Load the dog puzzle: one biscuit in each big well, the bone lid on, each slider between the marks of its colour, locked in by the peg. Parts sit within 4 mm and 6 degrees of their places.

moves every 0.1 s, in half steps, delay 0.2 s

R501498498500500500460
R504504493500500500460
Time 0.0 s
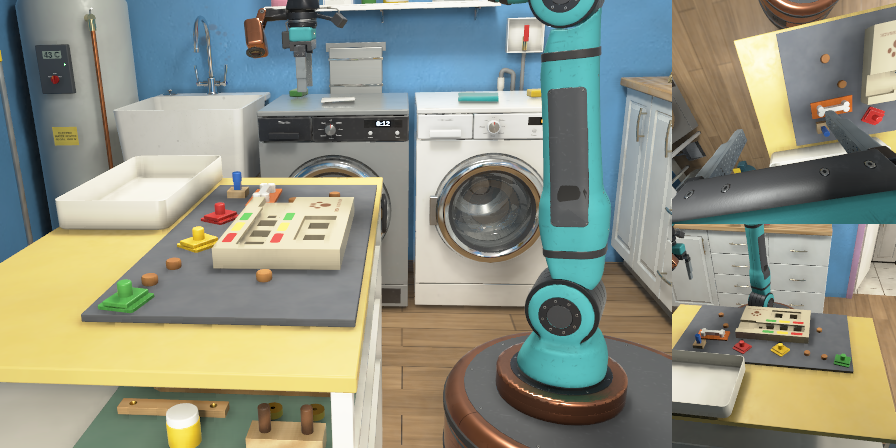C518 R478536619500600500494500400110

R508514483500500500460
R516534467500502500460
R525558446500502500474
R533578427
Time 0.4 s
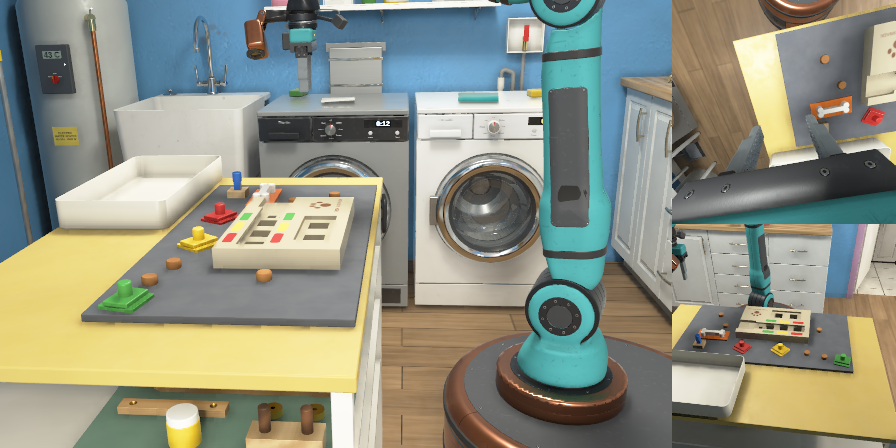C518 R479537618500600500494500400049

R538592416500502500500
R543598410
R542602408501502502500
R542604408501504502500
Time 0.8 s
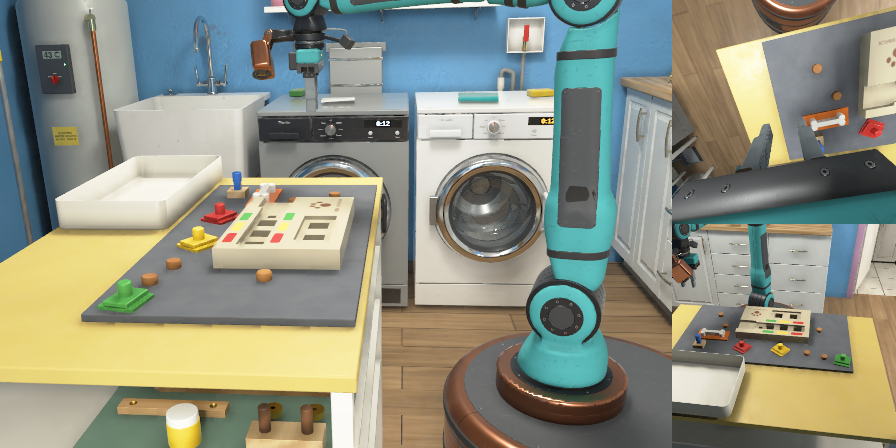C518 R483549608500600500493500400034

R542604408
R539604413
R536598424
R528584441498502501500
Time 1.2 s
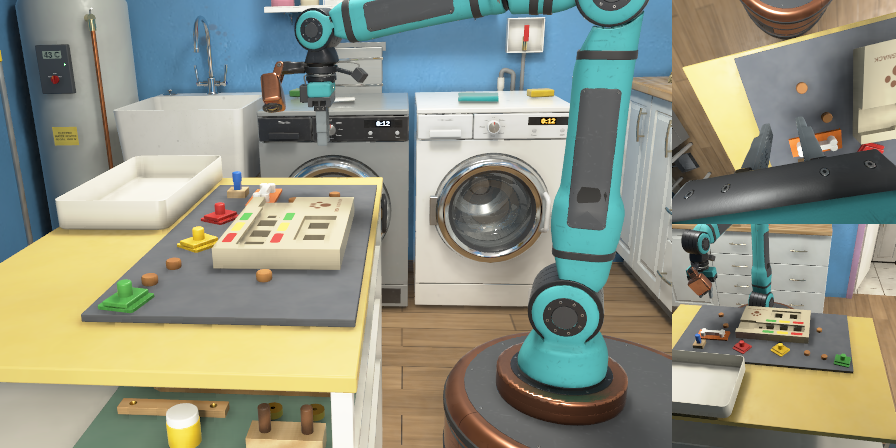C518 R489565594500600501491501400034

R518564460
R512542476
hold
hold
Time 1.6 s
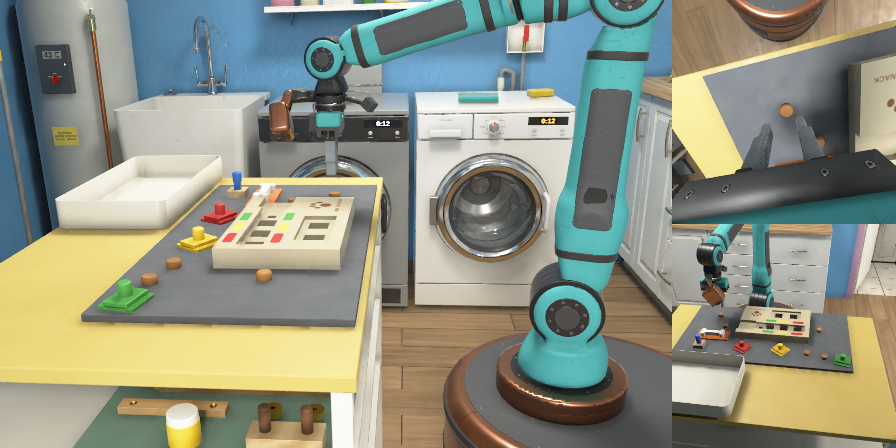C518 R493577585500600500490500400034

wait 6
R502496499
hold
hold
hold
hold
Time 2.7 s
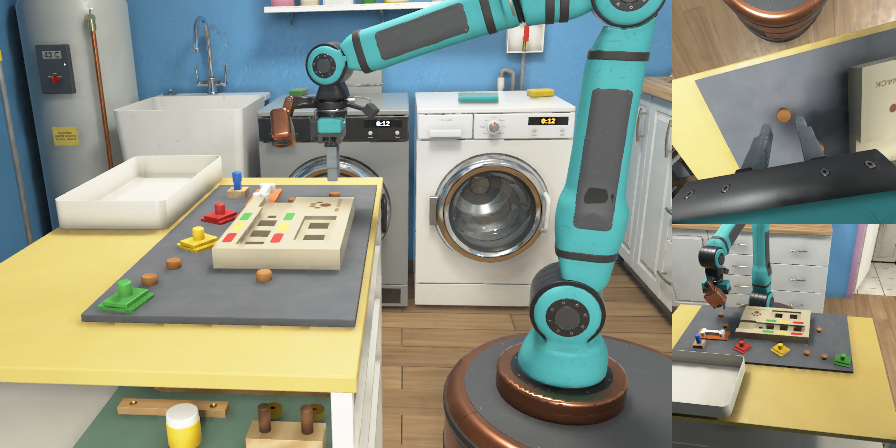C518 R493579584500600500490500400034

R502506499
R504518499502500499500
R504534499
R504544499
R504544499
R502534499
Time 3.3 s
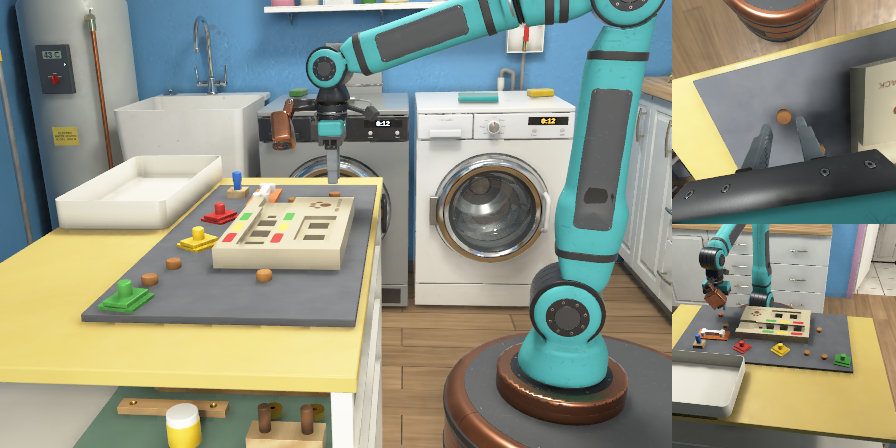C518 R493581584500600500490500400034

R504522499
hold
hold
hold
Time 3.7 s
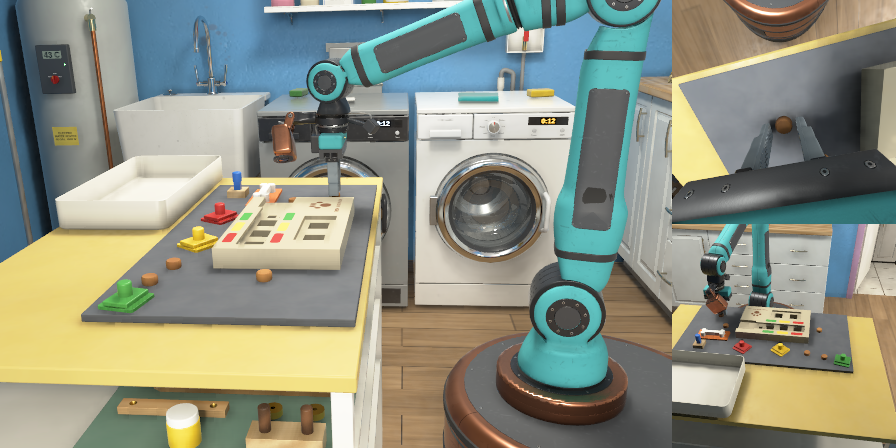C518 R494587584500600500490501400034

hold
R500498500500500500497
R500498500500500500496
hold
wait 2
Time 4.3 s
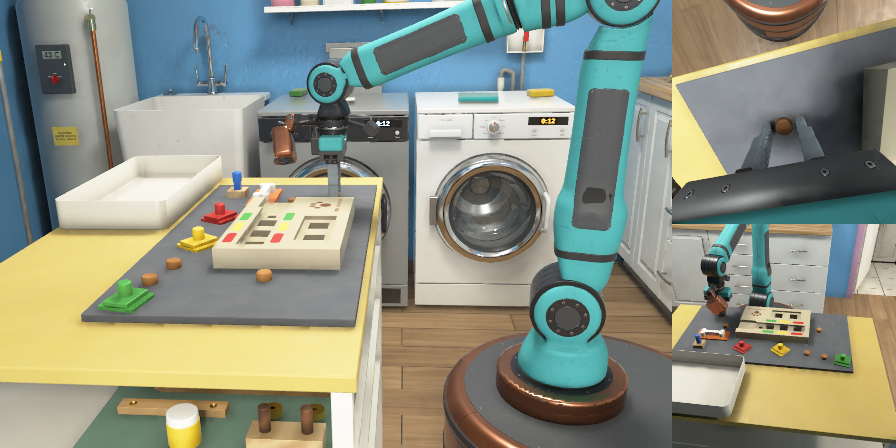C518 R494588584500600501490501400034

hold
R501498498500500500497
hold
R502498499500500500497
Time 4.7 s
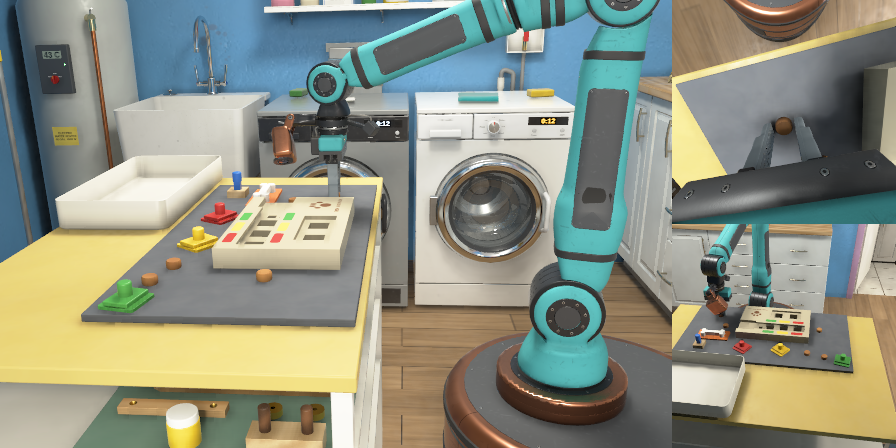C518 R494588584500600500490501400027

hold
R502498499500500500497
hold
hold
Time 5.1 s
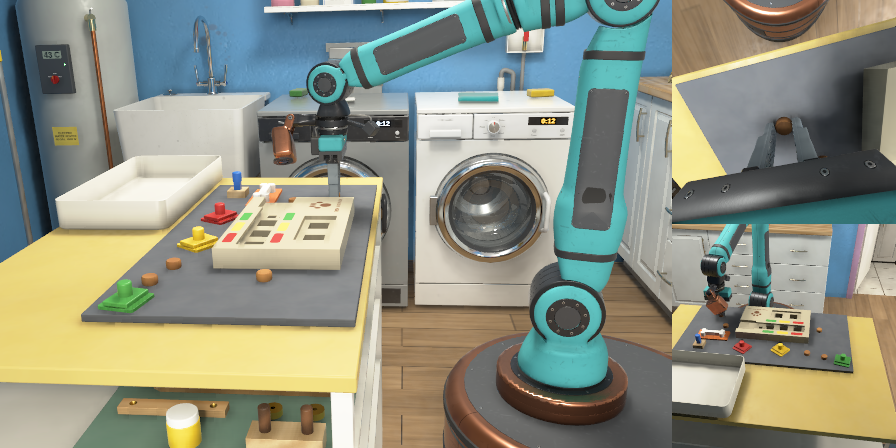C518 R494588584500600500490501400023

hold
R502488499
R501472498
R500446485
R498422461
R495416427
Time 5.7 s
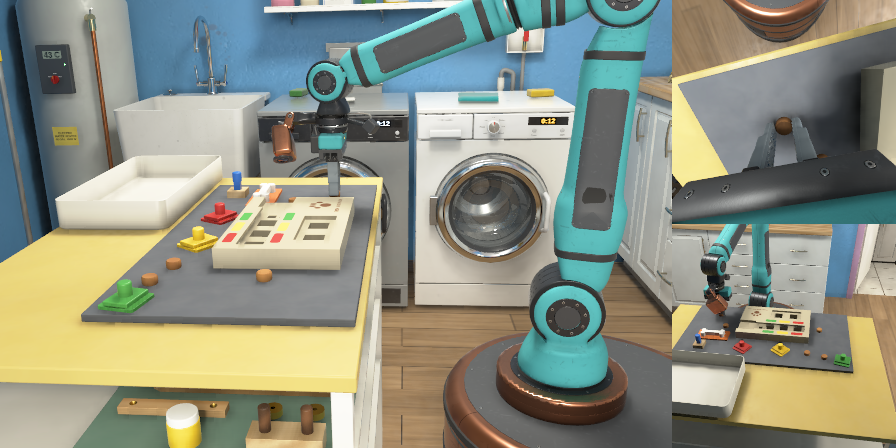C518 R494586584501600500490501400023

R492428392
R490452366
R489474350498500501500
R487486342
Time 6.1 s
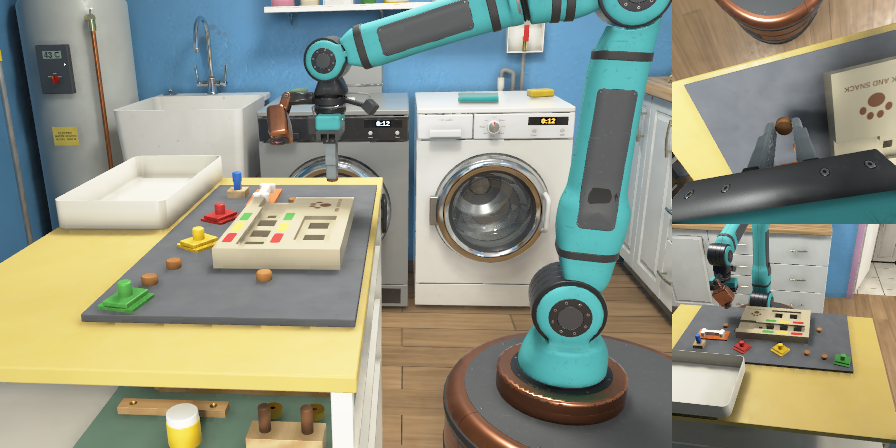C518 R493575574500600501490501400023

R488494338
R488498338
R488500338
R487504342
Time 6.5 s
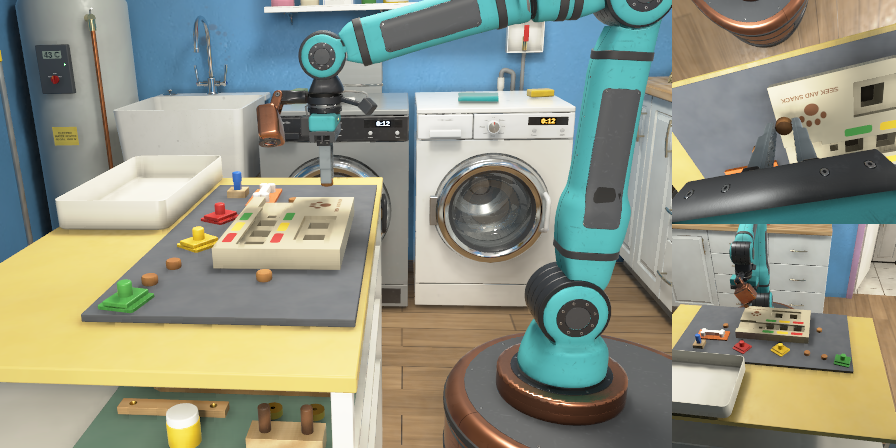C518 R490573551500600501490501400023

R489510348
R491518372
R494524406
R497522443498500501500
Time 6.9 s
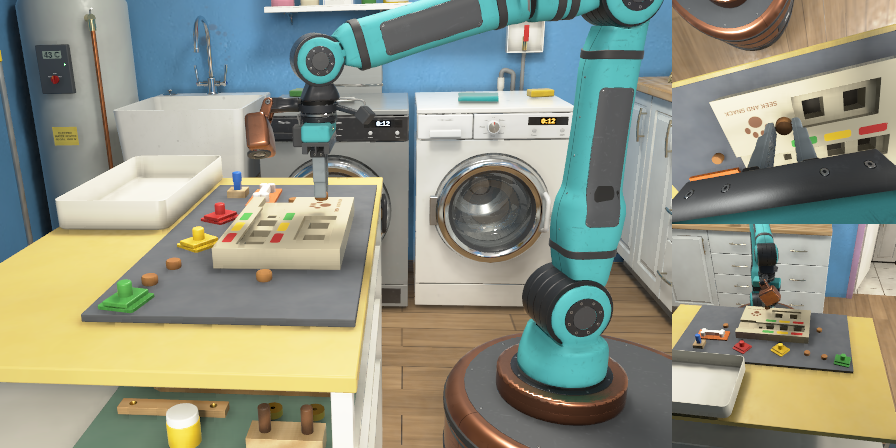C518 R488574528500600501490501400023

hold
hold
R501502496
hold
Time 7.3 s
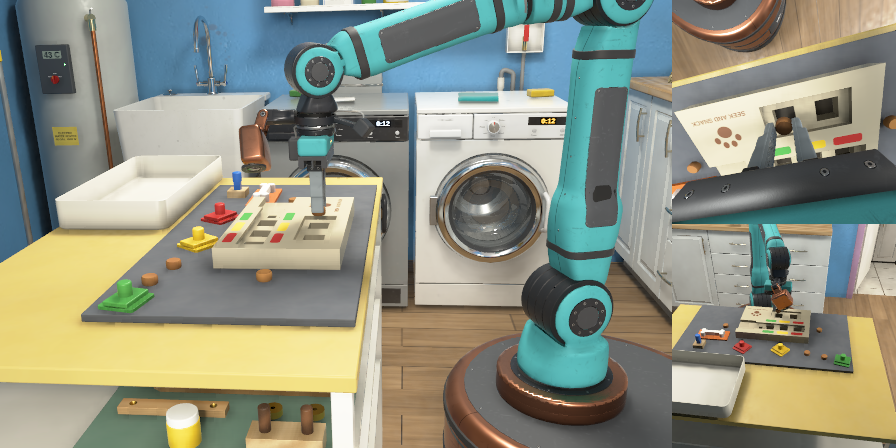C518 R487577518500600501490501400023

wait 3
R502510501
R502522501
R502534501
R501536502
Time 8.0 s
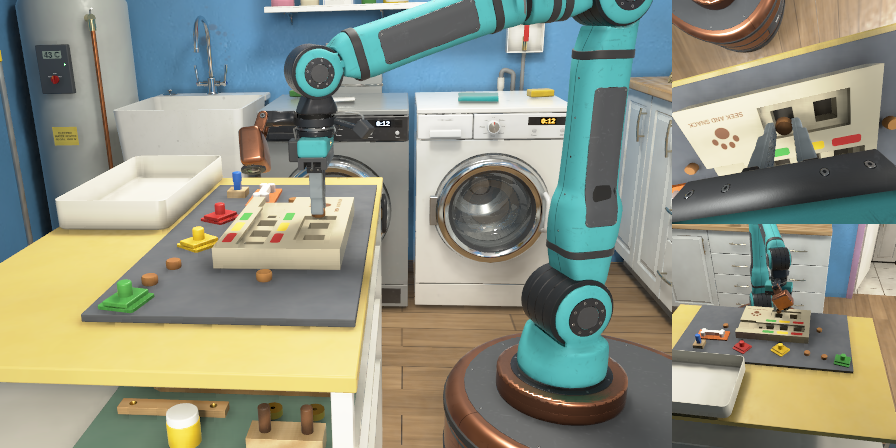C518 R487577518500600500490500400023

R502526501
R502514501
R502504499
hold
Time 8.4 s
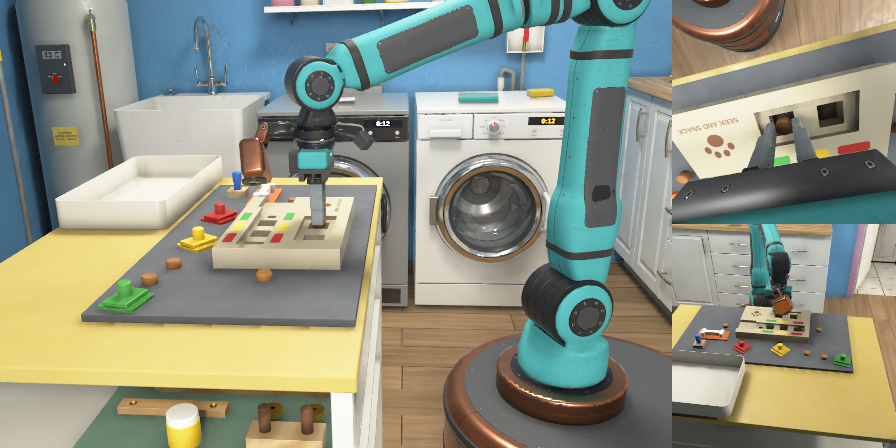C518 R487583518500600500490500400023

hold
R502498501500500500511
R502498501
hold
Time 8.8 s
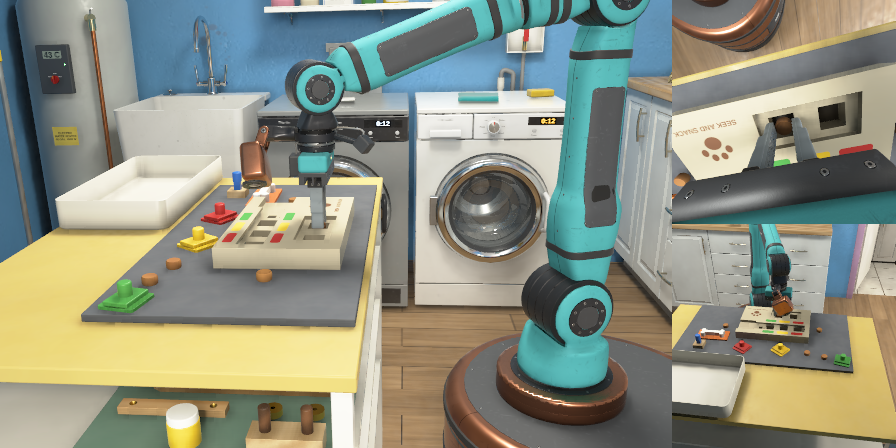C518 R487583518500600500490500400023

hold
R500490500
R500474500
R498460494
R493450481
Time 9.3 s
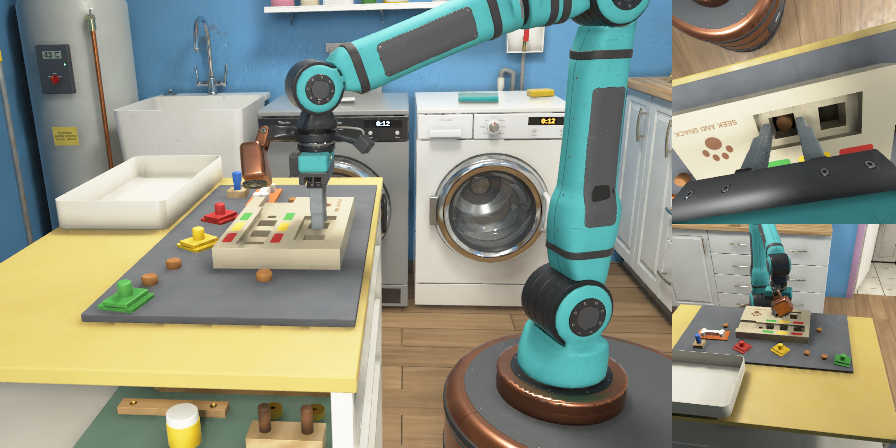C518 R487583518500600500490500400034

R484452455
R467460422
R455472390
R446484372
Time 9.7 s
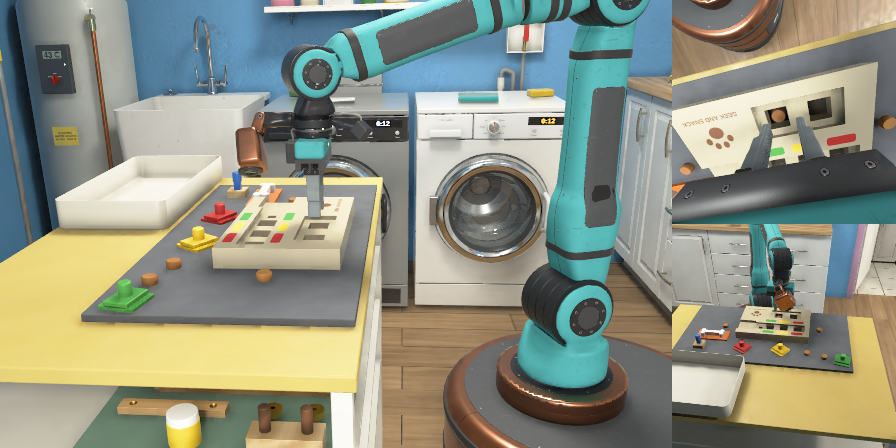C518 R486576514500600500490500400034

R441492362
R440498359
R443506362
R448516371
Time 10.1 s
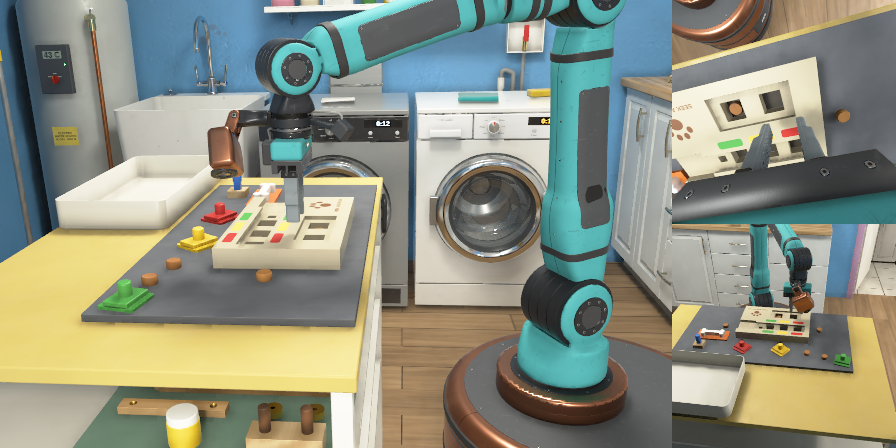C518 R477574496500600501490501400034

R458524395
R470530427
R483526459
hold
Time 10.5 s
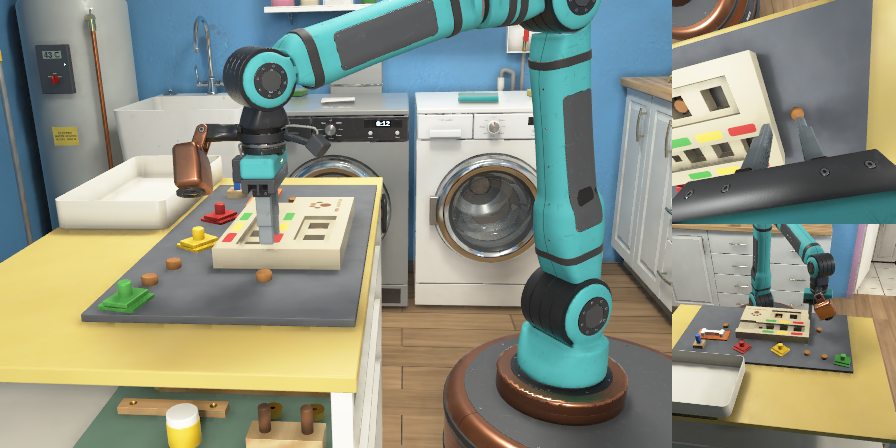C518 R469577477500600501490501400034

R498506494
hold
hold
hold
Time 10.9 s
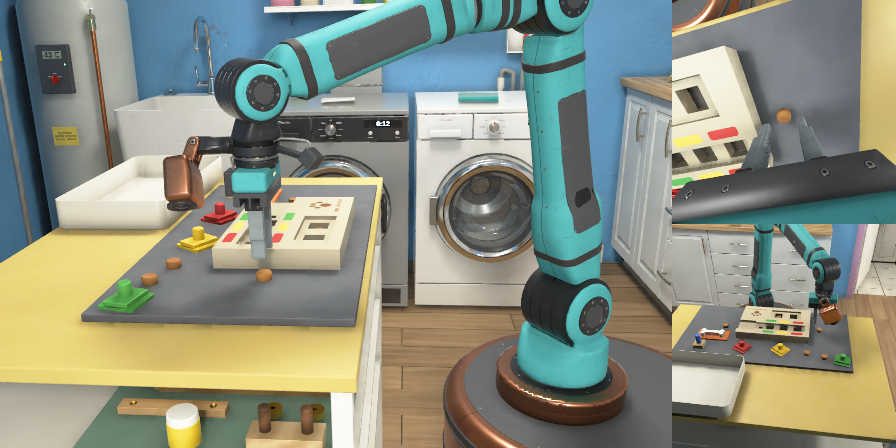C518 R468579474500600500490500400034

hold
R502498501
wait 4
R503496503
hold
hold
R501506504
R501518502
R501534502
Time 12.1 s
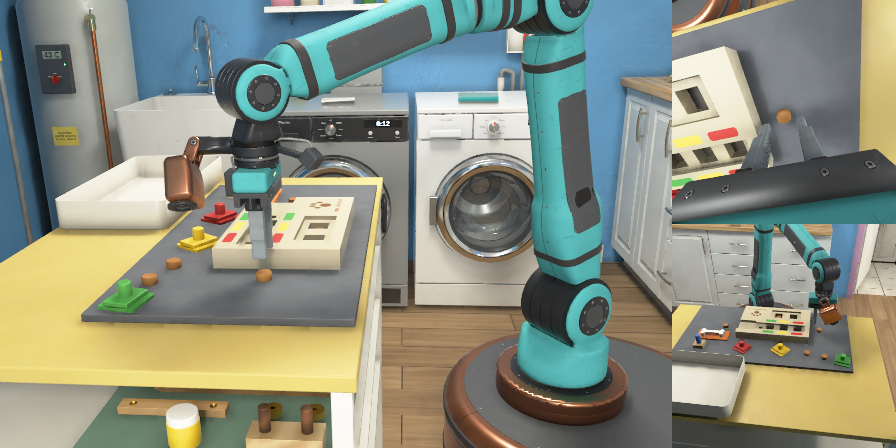C518 R468580474500600500490500400034

R502544501
R502542501
R503534503
R502522501
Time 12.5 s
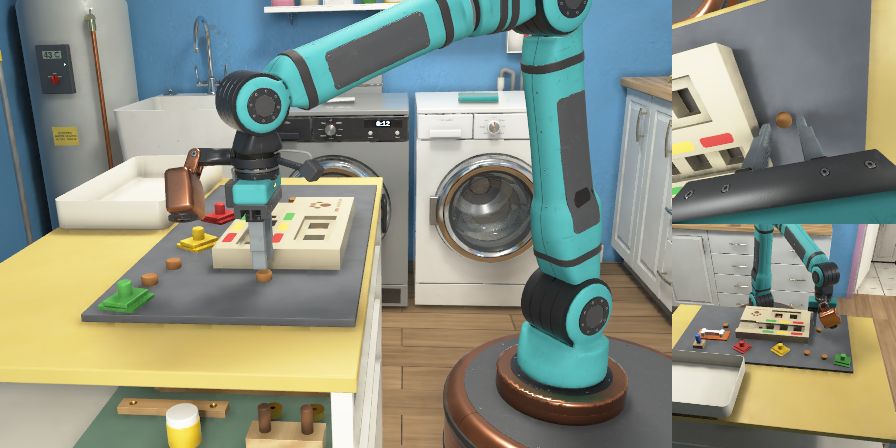C518 R468585474500600500490500400034

hold
hold
hold
hold
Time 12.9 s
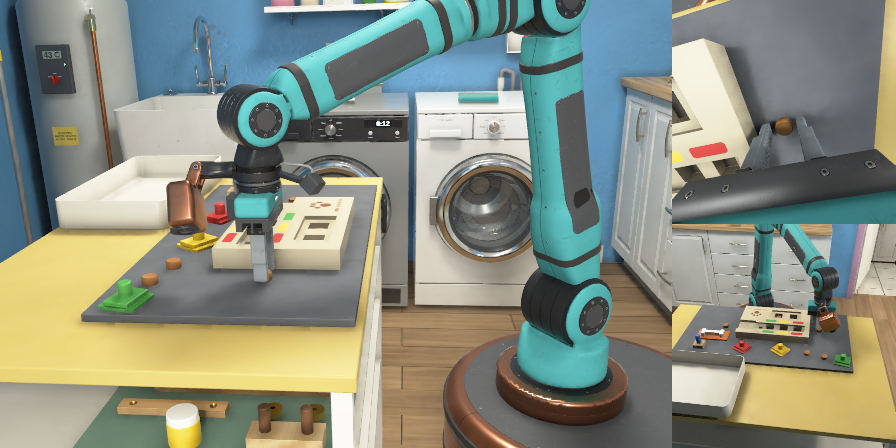C518 R468588474500600500490500400034

R502496501501500502497
R502496501501500502496
R502496501500500500497
hold
R501498502500500500497
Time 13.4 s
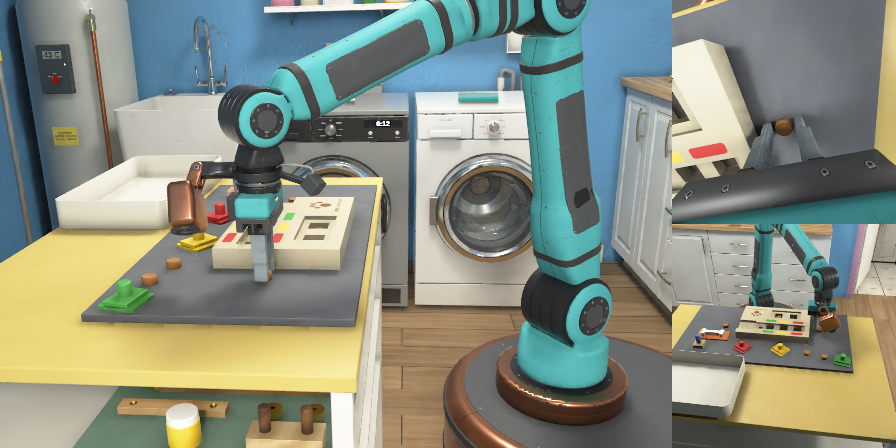C518 R468588474500600500490500400028

hold
R501498502500500500497
hold
R502494501498500501497
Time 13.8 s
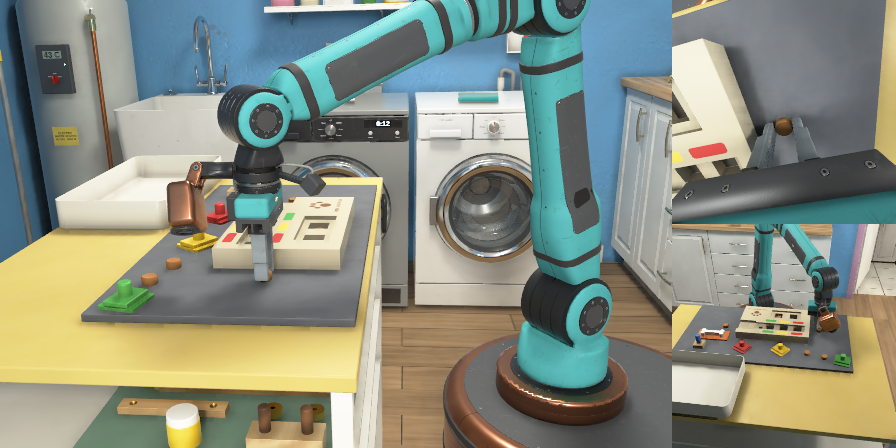C518 R468589474500600500490500400023

R502480501
R503462503
R503440503
R506426509
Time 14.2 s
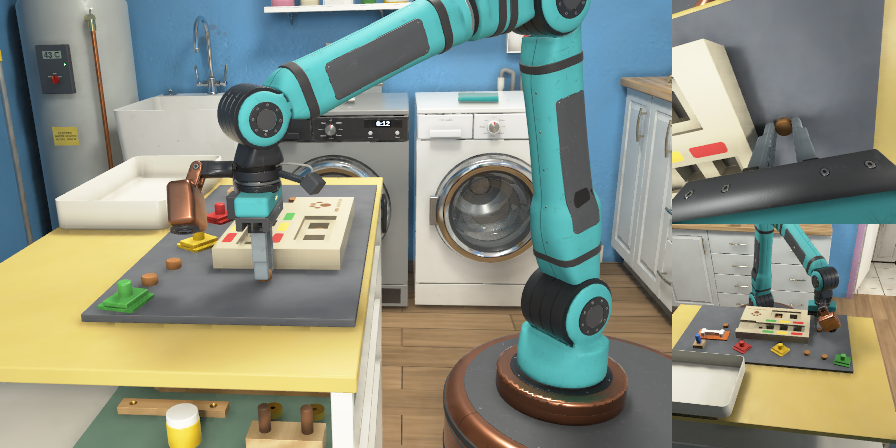C518 R468588474500600500490500400023

R520428530
R538440558
R559458590
R571478614
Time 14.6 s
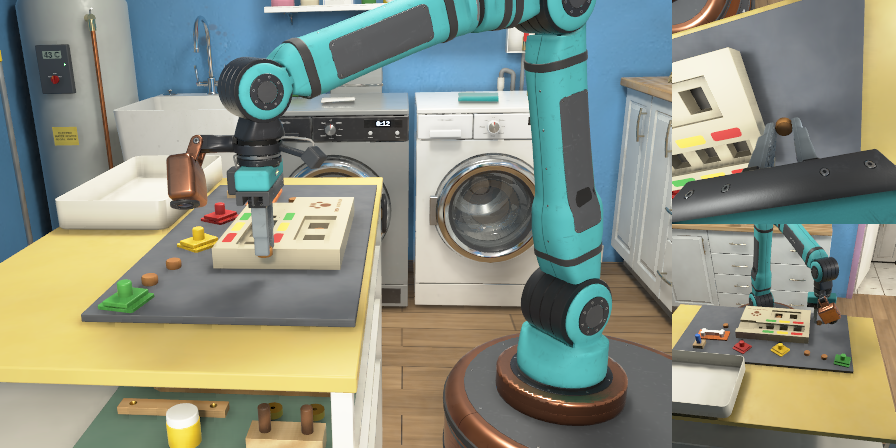C518 R469578475500600500490500400023

R578494622
R575508619
R560526594502500499500
R542540565
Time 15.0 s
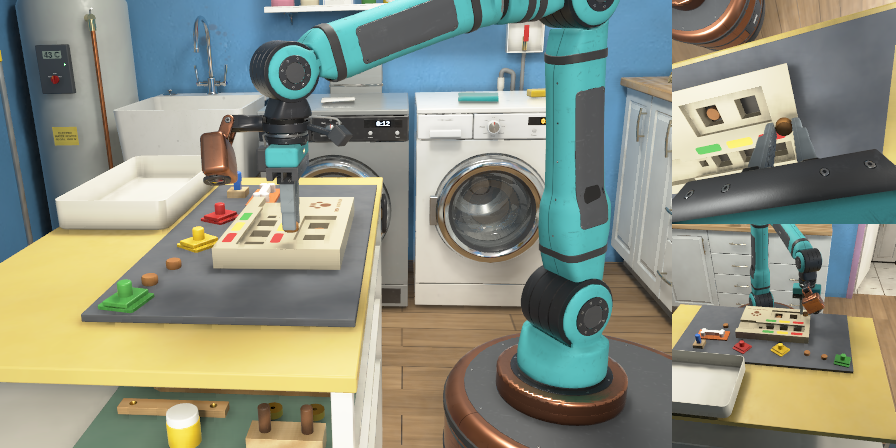C518 R479575491500600499490499400023

R524546535
R513542517
R506530507
hold
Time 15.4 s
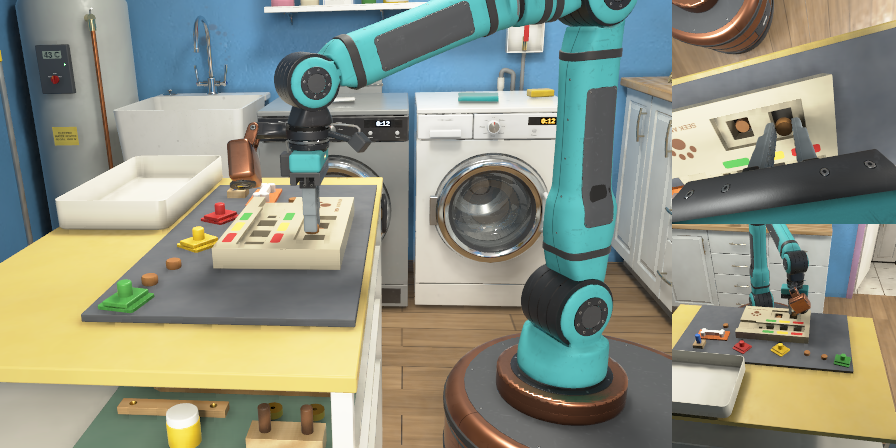C518 R485580501500600500490500401023

hold
hold
hold
R502498501500500500511
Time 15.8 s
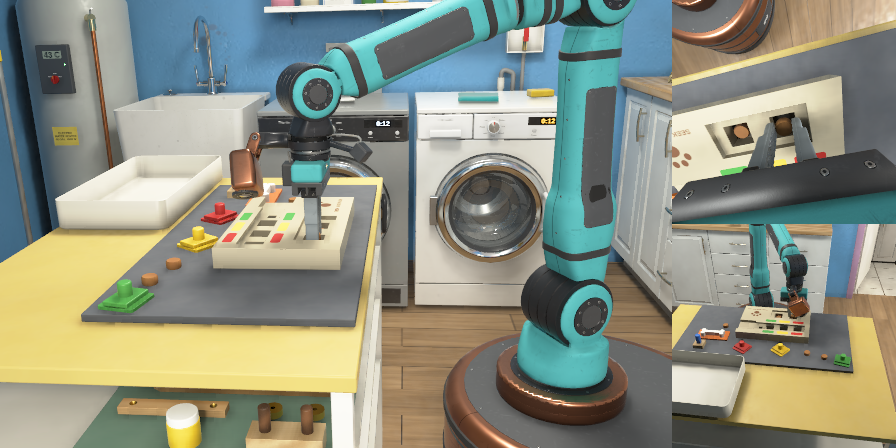C518 R485583502500600500490500400023

hold
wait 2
R502494499
R502482499
R500468500
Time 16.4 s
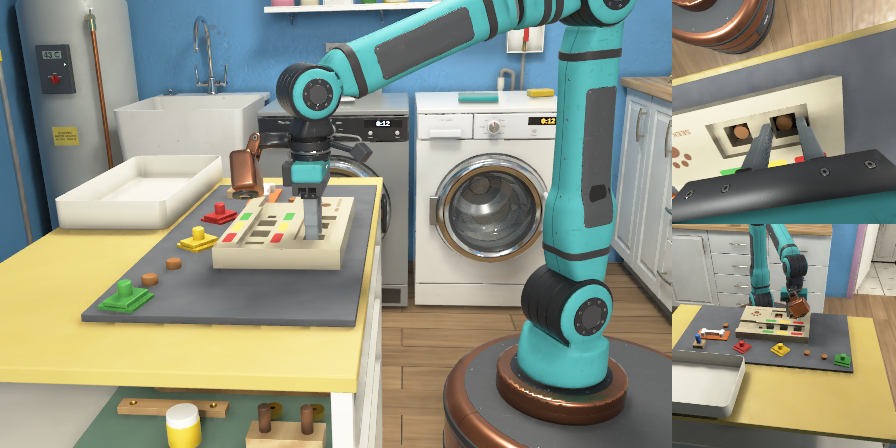C518 R486584502500600500490500400034

R493456496
R479450489
R448454474
R417464460
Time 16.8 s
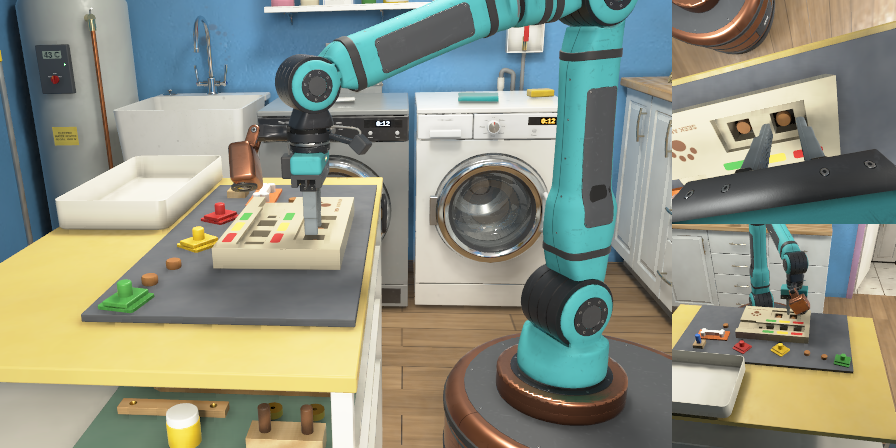C518 R485579501500600500490500400034

R391476448
R377486441
R372492438
R370496437
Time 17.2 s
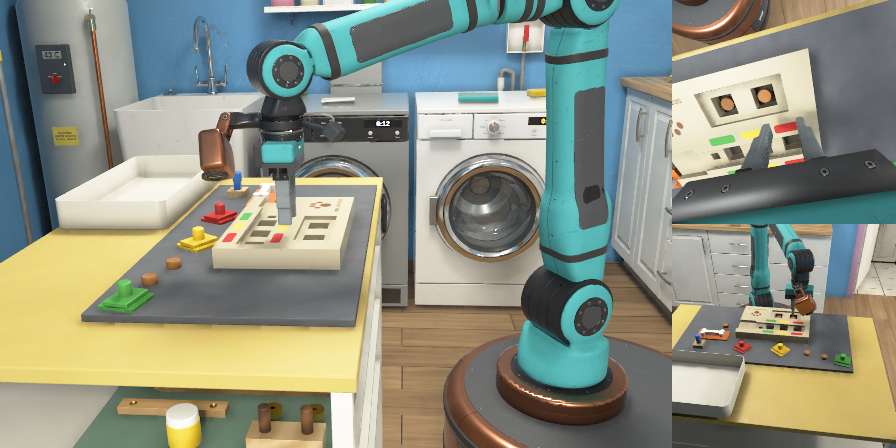C518 R473574496500600500490500400034

R370498437
R370498437
R370500437
R370502437
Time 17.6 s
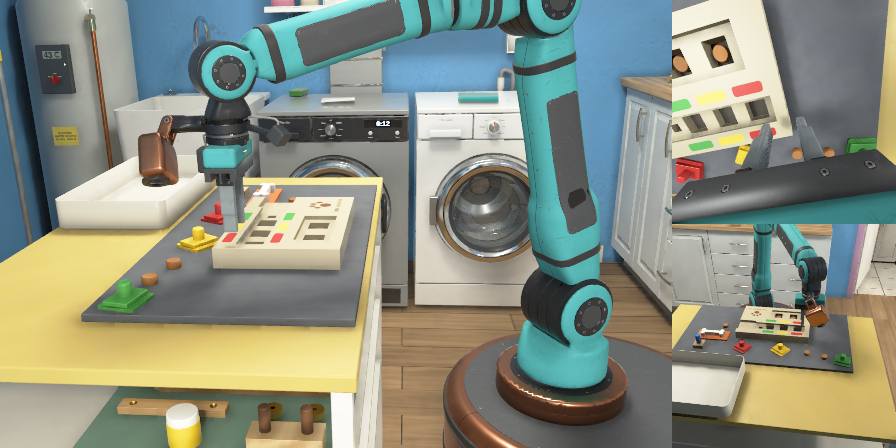C518 R453574486501600501490501400034

R379512441
R391520448
R422528463
R451528478
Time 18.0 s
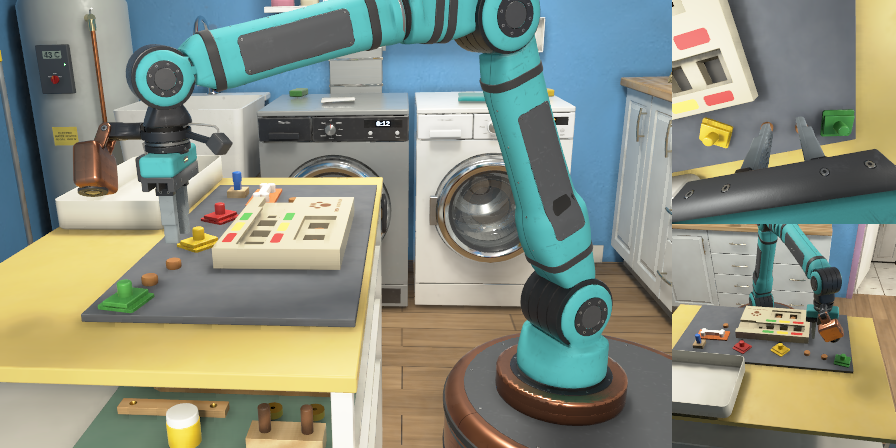C518 R434575477501600501490501400034

R477520490
hold
hold
hold
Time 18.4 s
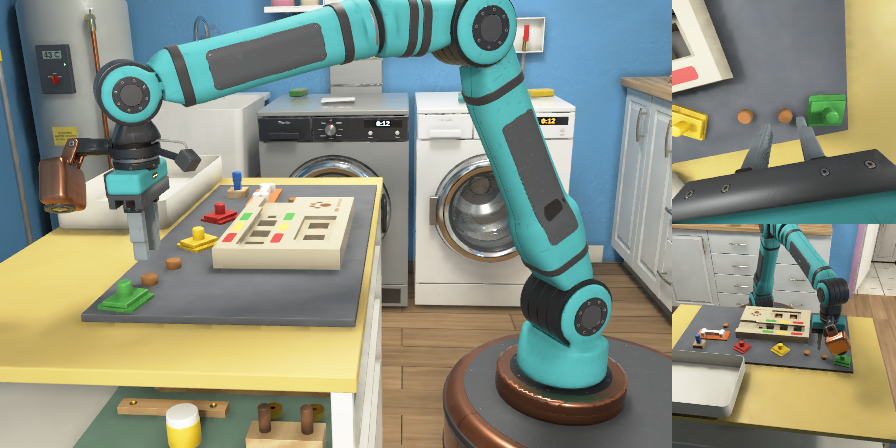C518 R426579473500600500490500400034

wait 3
R502506501
R502518501
R502534501
R502544501
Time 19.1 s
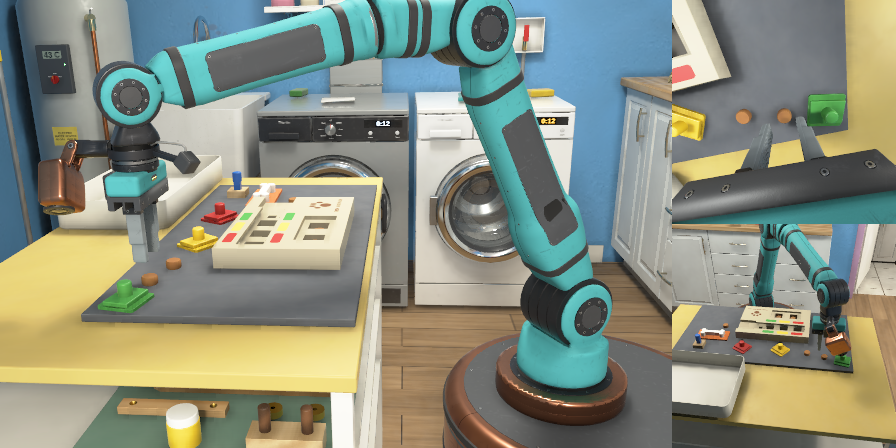C518 R425580473500600500490500400034

R502544501
R502536501
hold
hold
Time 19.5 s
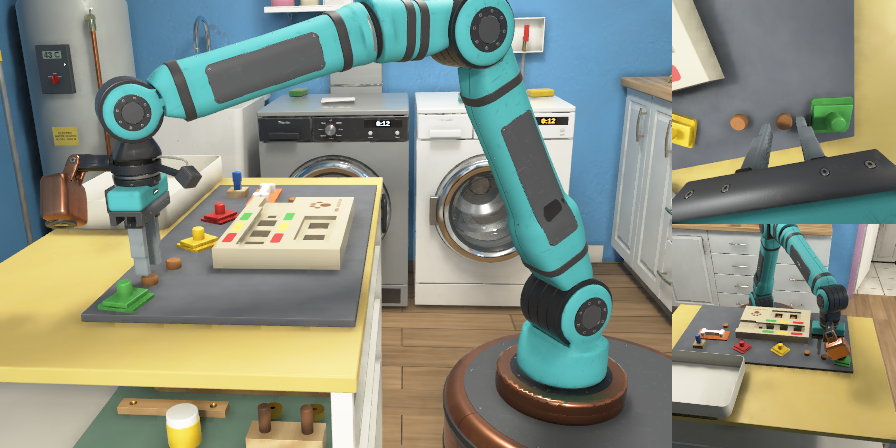C518 R425585473500600500490500400034

hold
hold
R501498502500500500497
R502498501500500500496
